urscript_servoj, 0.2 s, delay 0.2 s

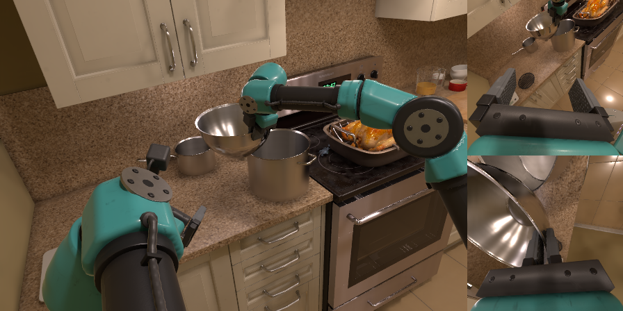R joints -26 35 67 -29 66 -61, 736 -102 1248, 40 2 -92, -92 -3 -40, 9. L joints -11 -23 111 31 37 95, 396 274 1380, 75 -59 -31, -66 -57 -50, 94. Camera -21 356 1680, 78 -39 -49, -50 -86 -11
servoj([-0.4478, 0.6168, 1.1703, -0.5048, 1.1504, -1.0677]) # right
rq_move(230) # right
servoj([-0.1836, -0.3936, 1.9348, 0.5400, 0.6424, 1.6500]) # left
rq_move(0) # left

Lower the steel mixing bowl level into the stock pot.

servoj([-0.3468, 0.5625, 1.1776, -0.4988, 1.1667, -1.1042]) # right
rq_move(255) # right
